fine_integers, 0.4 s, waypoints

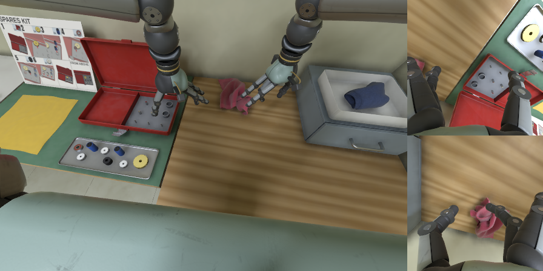R 588 -191 155, 0 0 -100, -39 92 0, 53, tips 0 -42 145, 23 103 129, 0 28 147, -23 103 129. L 486 143 170, -1 1 -100, -45 89 1, 126, tips 0 75 145, 23 -102 129, 0 -74 146, -23 -102 130. Base. Camera 124 8 585, 52 6 -85, 11 -99 0
58782,-19143,15548,-6173,30787,9,5262,0,-4210,14521,2303,10266,12907,0,2822,14694,-2303,10278,12906,48594,14264,17046,7282,-30522,-142,12610,0,7537,14502,2303,-10240,12942,0,-7360,14640,-2303,-10218,12951,0,0,0

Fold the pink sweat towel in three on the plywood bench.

59970,-17247,13205,-4097,31079,-3,3674,0,-3410,14431,2303,10289,12949,0,2005,14492,-2303,10208,12929,48595,14276,17042,7283,-30525,-160,12610,0,7521,14510,2303,-10278,12919,0,-7399,14625,-2303,-10250,12922,1,8,3
